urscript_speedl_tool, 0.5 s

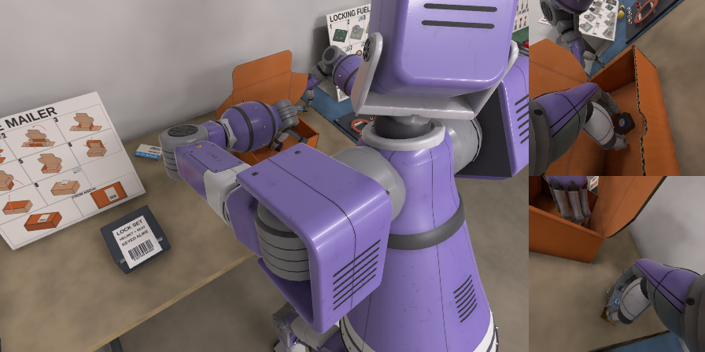R 156 683 916, -1 100 0, -100 -1 -8, 37, tips 15 23 124, 21 75 125, 4 76 125, -13 74 122. L 64 668 706, -30 95 10, -43 -4 -90, 47, tips 15 -16 125, 21 -78 125, 4 -77 125, -12 -78 122. Base. Camera 1520, 3 77 64, 100 -3 0

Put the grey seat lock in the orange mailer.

speedl(in_tool([0.000, 0.000, 0.000, 0.00, 0.00, 0.00]), a=5) # right
rq_move(202) # right
set_thumb([0.005, 0.053, -0.016]) # right
set_index([-0.001, -0.031, -0.007]) # right
set_middle([0.000, -0.015, -0.005]) # right
set_ring([0.000, -0.009, 0.000]) # right
speedl(in_tool([-0.052, 0.045, -0.197, 0.06, -0.01, -0.12]), a=5) # left
rq_move(117) # left
set_thumb([0.000, 0.007, 0.000]) # left
set_index([0.000, -0.004, 0.000]) # left
set_middle([0.000, -0.007, 0.001]) # left
set_ring([0.000, -0.006, -0.001]) # left
set_base([0.000, 0.000, 0.000])
